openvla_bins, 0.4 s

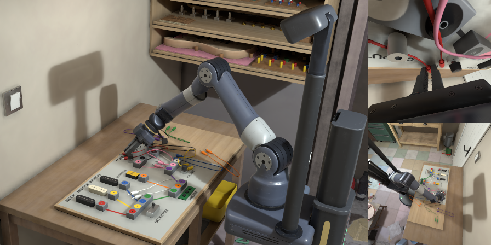R -233 119 2051, -70 71 8, 34 42 -84, 10. Base. Camera 1035, 5 -90 -43

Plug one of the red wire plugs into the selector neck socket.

132 71 100 148 110 118 0 128 128 128
